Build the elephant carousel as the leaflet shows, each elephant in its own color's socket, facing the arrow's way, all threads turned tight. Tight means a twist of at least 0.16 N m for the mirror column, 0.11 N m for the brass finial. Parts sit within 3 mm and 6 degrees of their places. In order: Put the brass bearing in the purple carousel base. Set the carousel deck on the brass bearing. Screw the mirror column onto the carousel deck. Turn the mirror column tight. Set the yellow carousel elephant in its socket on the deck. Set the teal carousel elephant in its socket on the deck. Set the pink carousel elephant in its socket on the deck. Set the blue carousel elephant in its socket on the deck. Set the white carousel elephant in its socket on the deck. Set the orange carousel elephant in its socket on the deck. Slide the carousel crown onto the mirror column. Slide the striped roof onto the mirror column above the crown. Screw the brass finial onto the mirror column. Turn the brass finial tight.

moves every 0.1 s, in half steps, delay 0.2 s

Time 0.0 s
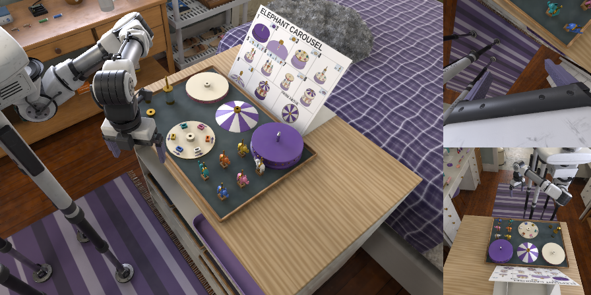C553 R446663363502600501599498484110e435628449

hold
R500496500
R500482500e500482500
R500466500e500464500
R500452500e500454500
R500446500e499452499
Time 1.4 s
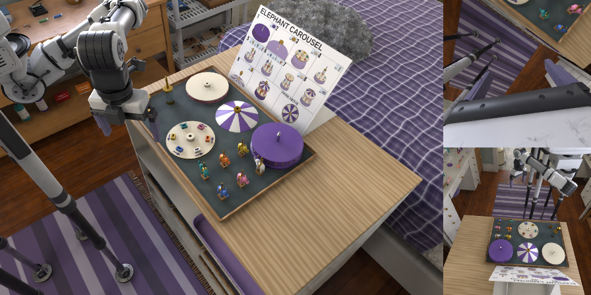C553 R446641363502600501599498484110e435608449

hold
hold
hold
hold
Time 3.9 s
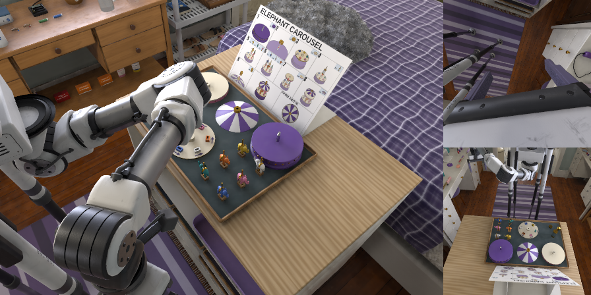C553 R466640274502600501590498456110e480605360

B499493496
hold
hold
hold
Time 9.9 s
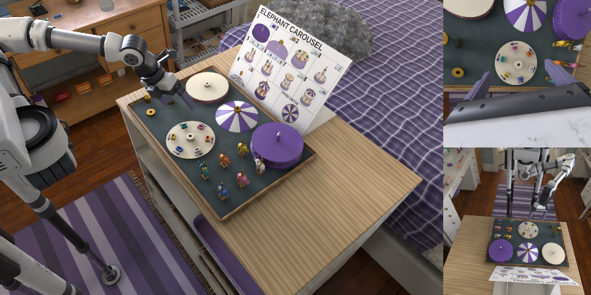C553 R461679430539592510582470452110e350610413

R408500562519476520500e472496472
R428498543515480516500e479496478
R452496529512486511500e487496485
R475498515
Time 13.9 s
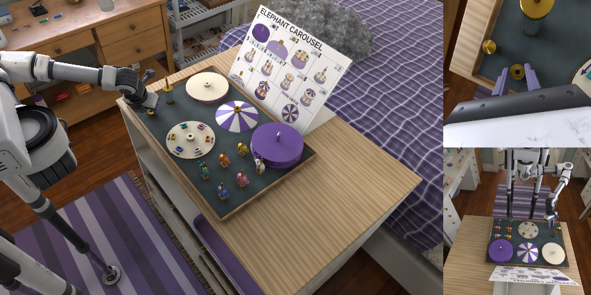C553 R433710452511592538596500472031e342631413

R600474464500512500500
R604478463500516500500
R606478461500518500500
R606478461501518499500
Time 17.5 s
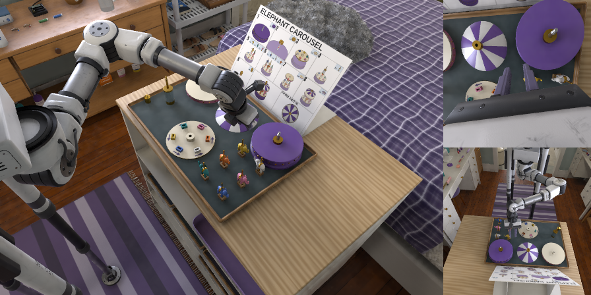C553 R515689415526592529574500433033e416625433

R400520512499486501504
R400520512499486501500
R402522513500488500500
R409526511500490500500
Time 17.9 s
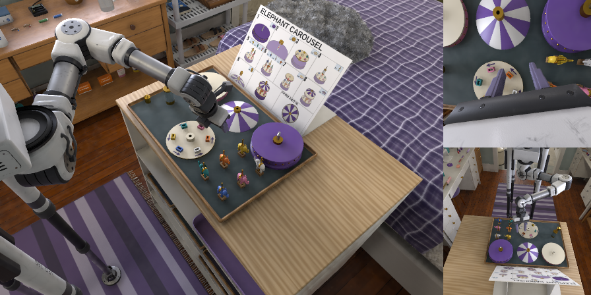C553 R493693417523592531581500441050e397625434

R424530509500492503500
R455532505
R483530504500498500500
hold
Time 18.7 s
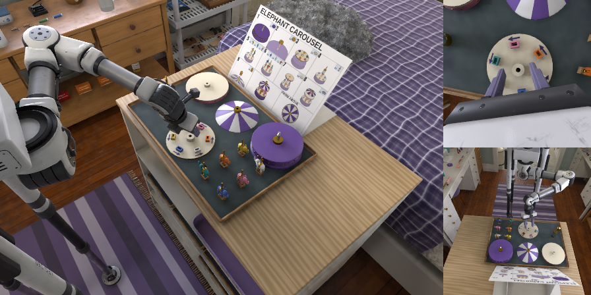C553 R472702420520592533586500448050e377629432

R500510500
R500518500
R501528501
R500534500
R500530500
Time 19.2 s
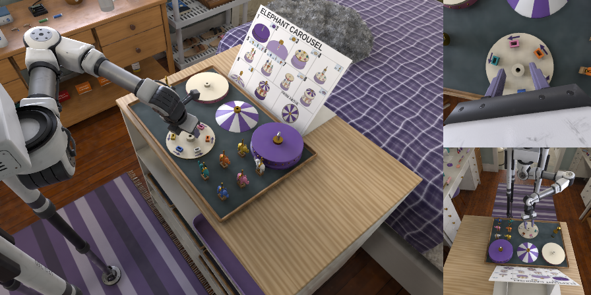C553 R472704420520592533586500448050e377630432

R499520501
hold
R499502499
hold
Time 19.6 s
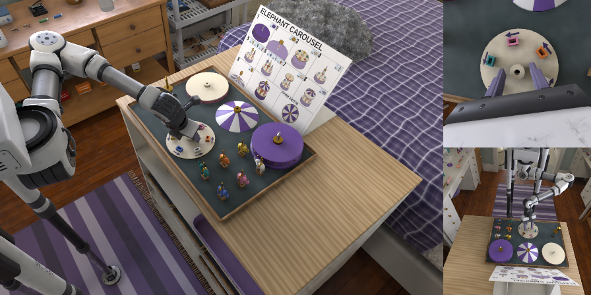C553 R472710420520592533586500448050e378633433

R500500500
R500500500501500501460
R500500500501500501460
R500500500500502500460
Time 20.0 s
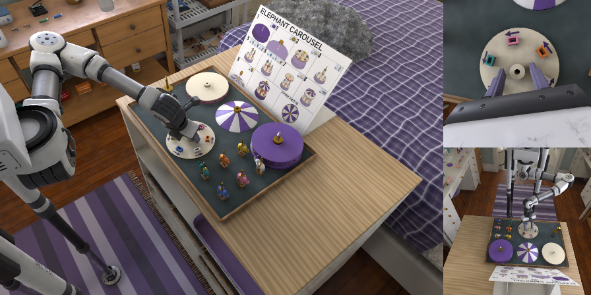C553 R472710420520592533586500448050e378633433

R500500500500500500460
R500500500500500500490
R500500500500500500490
R500496500500500500490
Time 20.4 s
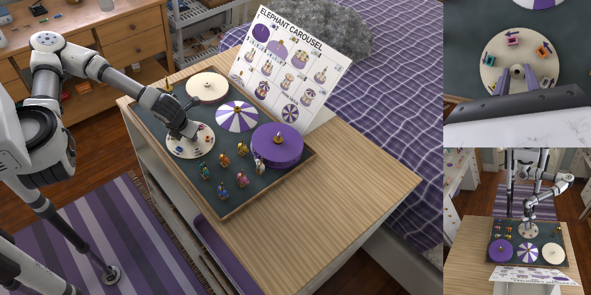C553 R472710420520592534585500448029e378633433

R500482500
R503462500
R506438500500502500500
R517422499500504500500
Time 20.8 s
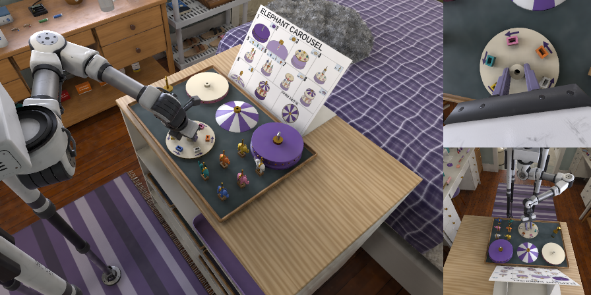C553 R472709420520592533585500448029e378632433

R534420496500512500500
R555428493500520500500
R576446491500524500500
R591462489500526500500
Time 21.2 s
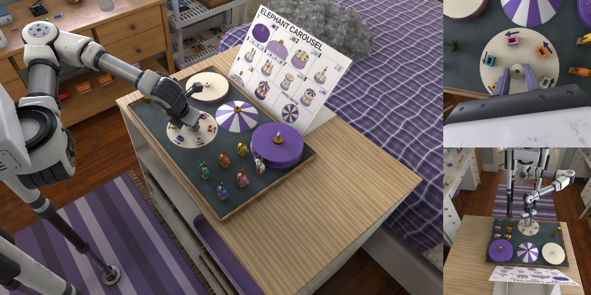C553 R476694420521592533583500444029e379625431

R601478487500530500500
R604486487500530500500
R605492485499530499500
R605492485500530497500
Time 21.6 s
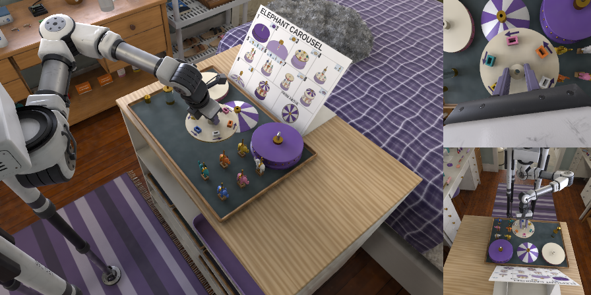C553 R494685417527592528571501429029e394622433

R605492485501530499500
R605492485501530499500
R605492485500530497500
R603494485499528499500
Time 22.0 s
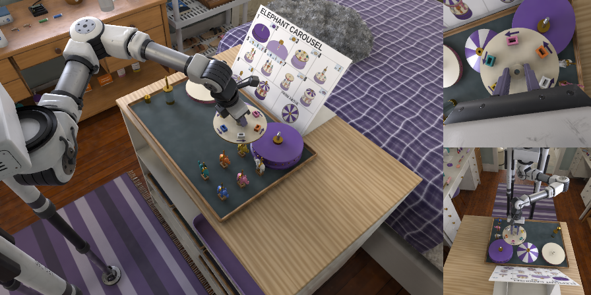C553 R517683414532592521553501415029e413624433

R598498487500522500500
R586508489501516499500
R554520495
R520524499
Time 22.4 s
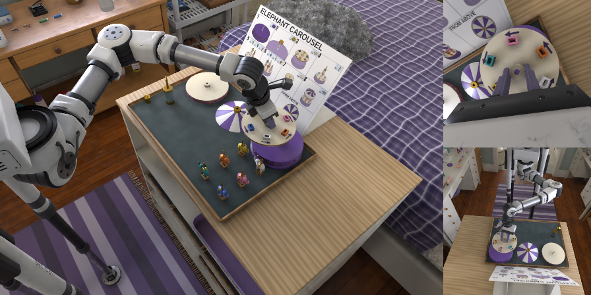C553 R539682411535593513535500406029e431627429

R501516501
hold
hold
R500506500
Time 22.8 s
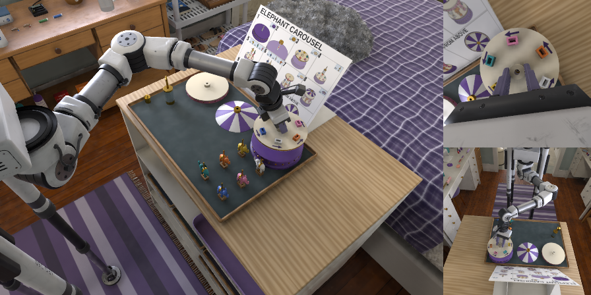C553 R546686410537592513532500405029e437630428

R501514501
R500524500
R499532501
R500536500
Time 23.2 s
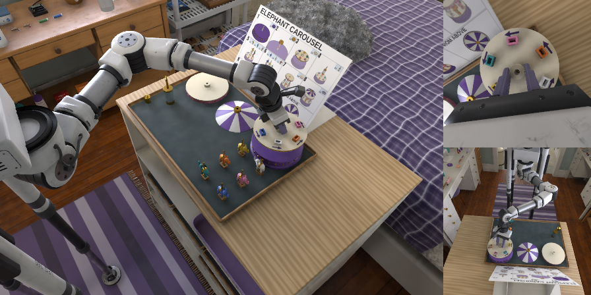C553 R546688410537592513532500405029e437630428

R500536500
R500530500
R500520500
R500510500
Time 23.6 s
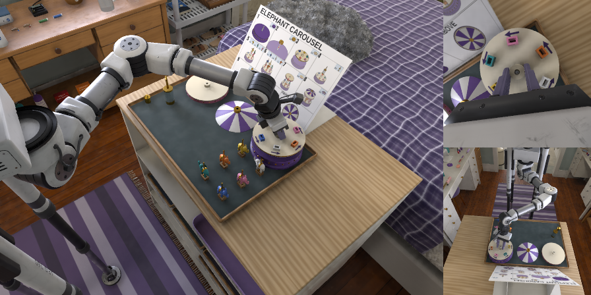C553 R546695410537592513532500405029e437634428

hold
hold
R500500500500500500521
hold
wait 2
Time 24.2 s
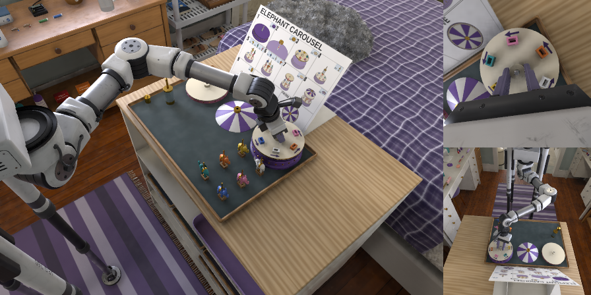C553 R546698410537592513532500405029e437635428

hold
hold
hold
hold
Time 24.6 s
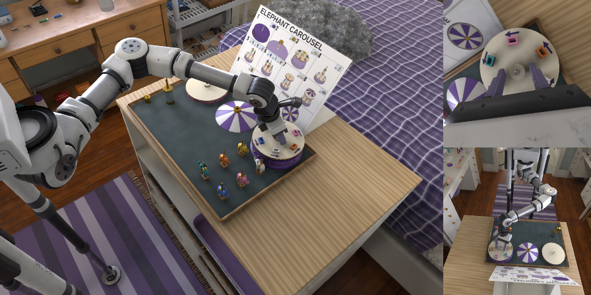C553 R546698410537592513532500405050e437635428

R500484500
R497466500
R485446508
R468438520497496500500
R441452538494490503500
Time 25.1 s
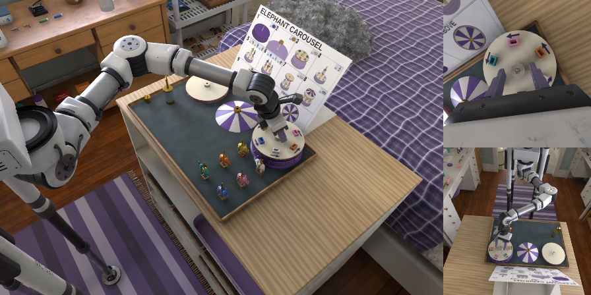C553 R545693410537592513532500405050e437634428

R416474551490482505500
R405486557488474508500
R405488557486470509503
R405490557485470511500
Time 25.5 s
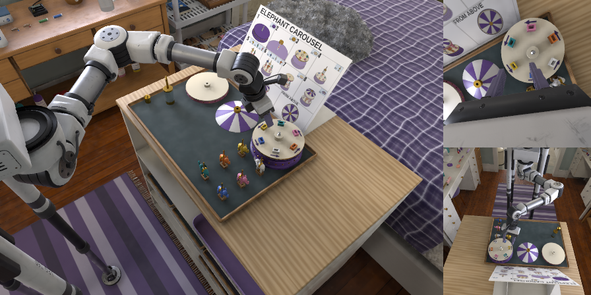C553 R531684419534593512541496409050e425628432

R403490555485468511500
R402488557488468510500
R402488557488468510504
R403488555488468510500
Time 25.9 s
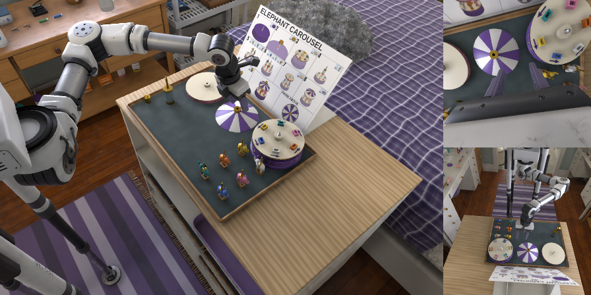C553 R511682431525596508562491422053e408627434

R405488557489468512500
R405488557491468513500
R403488555492468512500
R403488555492468512500
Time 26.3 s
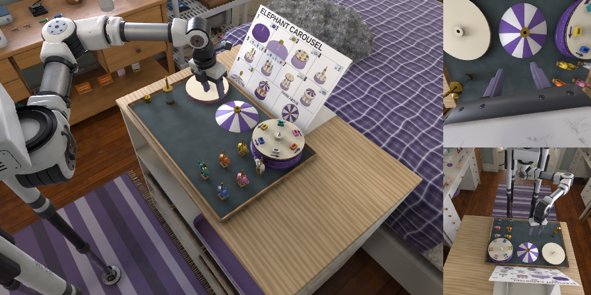C553 R490679443516599505579491439054e392624434

R403488555492466512500
R405488557492468512500
R405488557495470512500
R406492555496476510500e457498485
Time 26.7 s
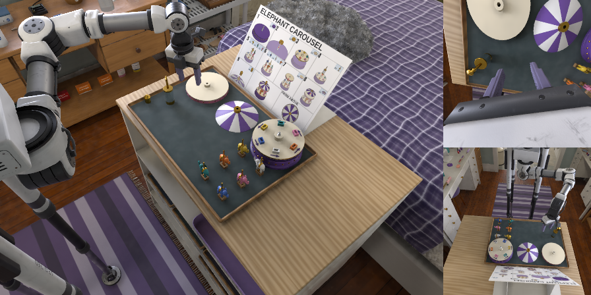C553 R470676455507600502592494461054e379621431

R415500549498482509500
R445514534499490504500
R475526515
R493520505
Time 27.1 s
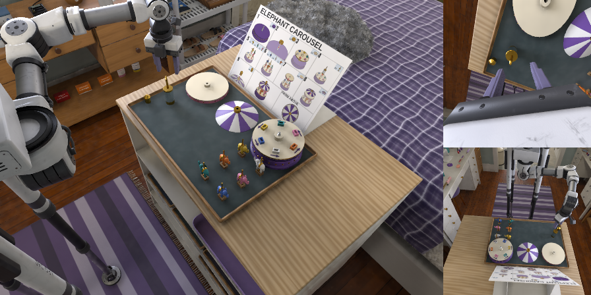C553 R451676466500600500597500476054e369621427

R499508501
hold
hold
R501506499
R501516499
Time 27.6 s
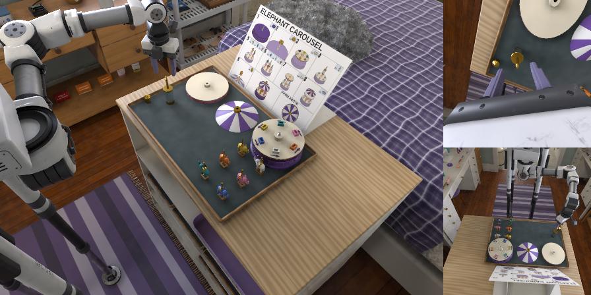C553 R449679467500600500597500477054e367622427

R500532500
R500546500
R500556500
R499560499
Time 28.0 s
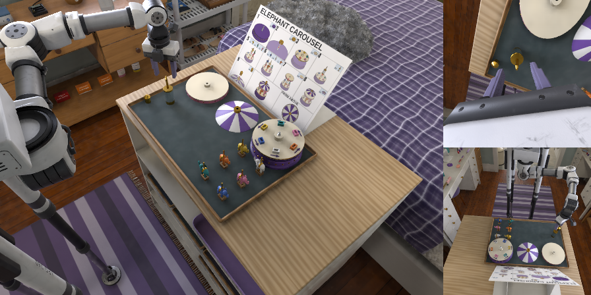C553 R449682467500600500597500477054e367624427

R500556500
R500550500
R500536500
R499522499
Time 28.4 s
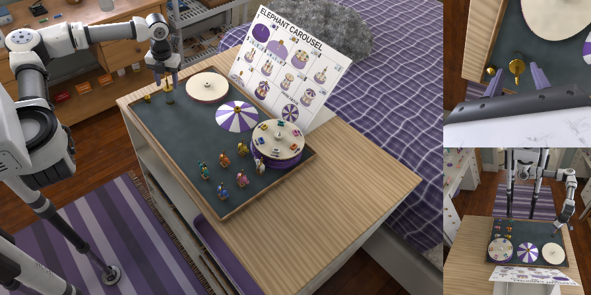C553 R449694467500600500597500476054e367629428

R500510500
hold
hold
hold
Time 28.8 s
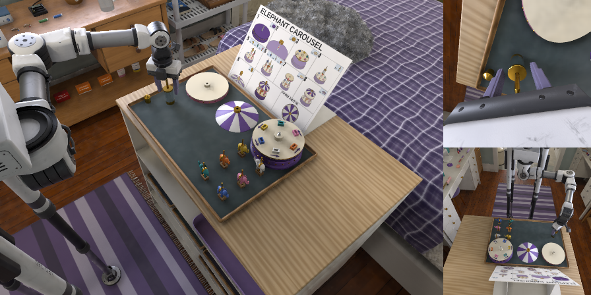C553 R449700467500600500597500476054e367632429

R500500500500500500460
R500500500500500500460
R500500500500500500460
hold
R500500500500500500460
R500500500500500500465
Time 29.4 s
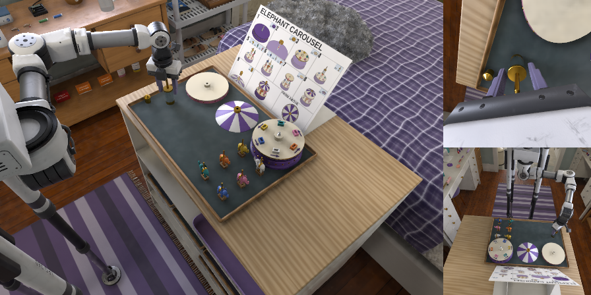C553 R449700467500600500597500476039e367632429

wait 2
R501492499
R503478497
R519464488500496500500
R550458472500490500500
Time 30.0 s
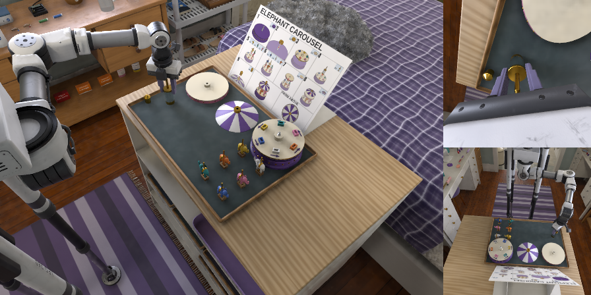C553 R449700467500600500597500476035e367632429

R573462458500482500500
R581472452499472501500
R581478452500466500500
R581480452500464500500
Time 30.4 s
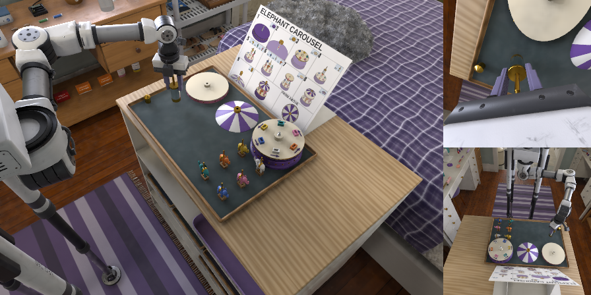C553 R458692462500600500599500484035e373627430

R580480451500462500500
R578480452500462500500
R578480452500464500500e568490505
R580480454500464500500
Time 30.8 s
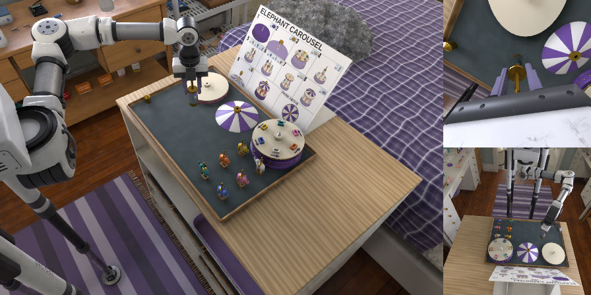C553 R475688451500600500599500510035e387623433

R580480454500462500500
R578480452500462500500
R578480452500464500500
R578480452500464500500
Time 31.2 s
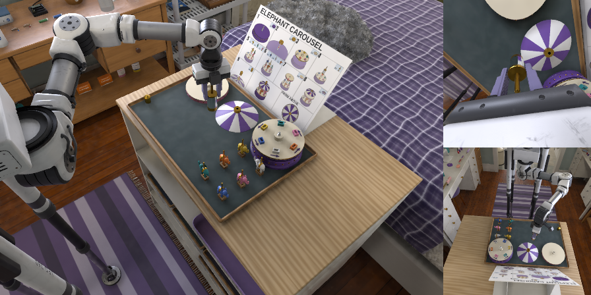C553 R493684441500600500593500537035e402621433

R578480452501462499500
R579480455501462499500
R579480455500464500500
R578480452500464500500
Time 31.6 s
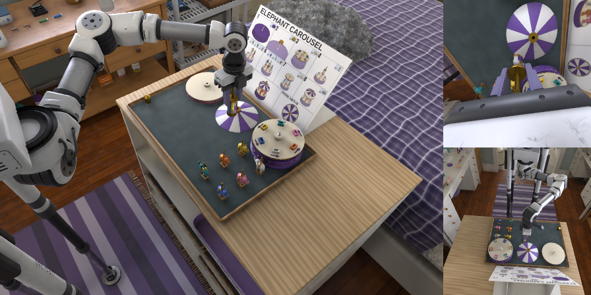C553 R509679431500600500579500561035e419617431

R580480451501464499500
R581480452501464499500
R583482451499468499500
R584486449499474499500
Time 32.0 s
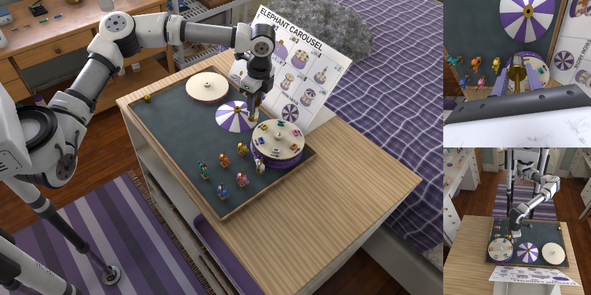C553 R526675421500600500560500580035e436615424

R566500460500484500500
R539518478
R514522494501498499500
hold
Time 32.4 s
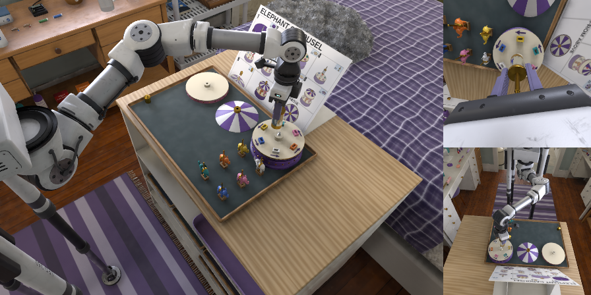C553 R543673411500600499544501590035e452616415

hold
R500498500
hold
R500502500
